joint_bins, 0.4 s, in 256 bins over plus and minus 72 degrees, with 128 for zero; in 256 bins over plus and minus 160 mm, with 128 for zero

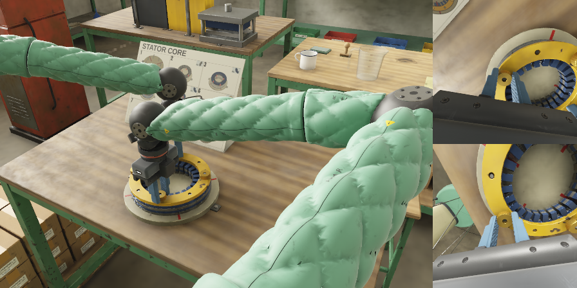R joints 98 22 -103 117 -88 78 12, 595 81 76, 0 0 -100, 99 -13 0, 26. L joints 102 39 -110 103 96 -74 7, 780 138 76, 1 -2 -100, -82 -58 1, 25. Torso joints 631. Base. Camera 50 -356 677, 74 38 -56, 43 -90 -3

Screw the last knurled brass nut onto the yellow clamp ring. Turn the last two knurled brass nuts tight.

129 128 127 128 129 127 172 38 127 128 129 127 128 127 84 38 128 128 128 128
